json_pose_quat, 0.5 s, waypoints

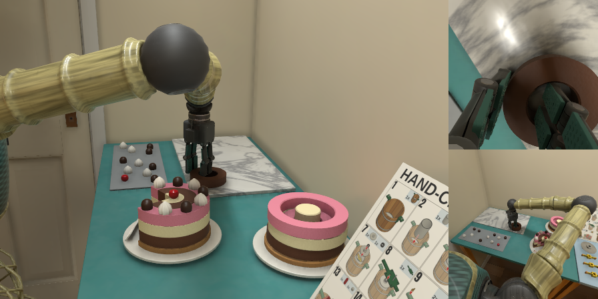R 685 -204 37, -1 1 -100, 43 -90 -1, 40. Camera 105 -1199 481, 53 79 -32, 83 -55 2
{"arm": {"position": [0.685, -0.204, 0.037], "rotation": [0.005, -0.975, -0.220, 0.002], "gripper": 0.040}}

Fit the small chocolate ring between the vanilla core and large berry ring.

{"arm": {"position": [0.683, -0.257, 0.076], "rotation": [0.003, -0.976, -0.220, 0.002], "gripper": 0.038}}
